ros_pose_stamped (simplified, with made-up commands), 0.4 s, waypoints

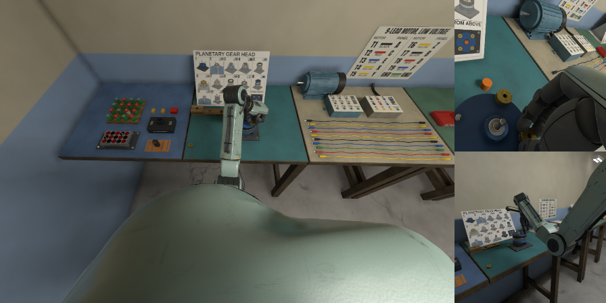R 578 -330 1004, 0 -1 -100, 14 -99 1, 8, tips 16 42 147, 31 67 148, 8 72 149, -14 51 68. Base. Camera 95 -22 1652, 48 -17 -86, -33 -94 0
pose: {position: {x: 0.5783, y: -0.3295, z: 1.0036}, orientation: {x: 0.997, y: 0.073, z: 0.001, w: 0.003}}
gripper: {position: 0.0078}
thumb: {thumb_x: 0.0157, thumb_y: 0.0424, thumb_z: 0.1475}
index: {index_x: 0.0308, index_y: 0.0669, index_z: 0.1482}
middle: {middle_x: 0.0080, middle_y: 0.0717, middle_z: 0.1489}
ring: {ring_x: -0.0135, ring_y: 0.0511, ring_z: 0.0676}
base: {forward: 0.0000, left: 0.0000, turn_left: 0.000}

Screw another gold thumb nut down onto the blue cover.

pose: {position: {x: 0.5779, y: -0.3310, z: 1.0040}, orientation: {x: 0.993, y: 0.121, z: -0.002, w: 0.002}}
gripper: {position: 0.0139}
thumb: {thumb_x: 0.0126, thumb_y: 0.0393, thumb_z: 0.1476}
index: {index_x: 0.0311, index_y: 0.0695, index_z: 0.1486}
middle: {middle_x: 0.0072, middle_y: 0.0750, middle_z: 0.1504}
ring: {ring_x: -0.0135, ring_y: 0.0501, ring_z: 0.0686}
base: {forward: -0.0001, left: 0.0000, turn_left: 0.000}
